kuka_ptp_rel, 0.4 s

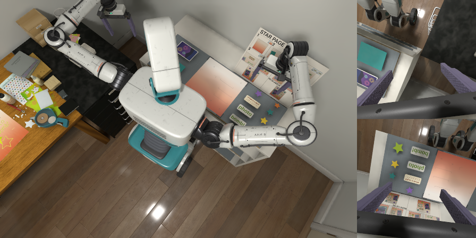R joints 146 56 -126 97 -60 99 -146, 419 -336 297, 0 0 -100, 0 100 0, 128. L joints 24 107 -12 103 117 -97 33, 330 475 231, 1 -15 -99, -40 91 -14, 128. Torso joints 323. Base. Camera -201 -217 1152, 27 16 -95, 53 -85 1

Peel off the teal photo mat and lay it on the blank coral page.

R: PTP_REL {A1 -0.03, A2 0.10, A3 -0.05, A4 0.09, A5 -0.07, A6 -0.08, A7 -0.01}
L: PTP_REL {A1 14.65, A2 -12.26, A3 -14.78, A4 3.31, A5 -4.26, A6 0.23, A7 25.35}
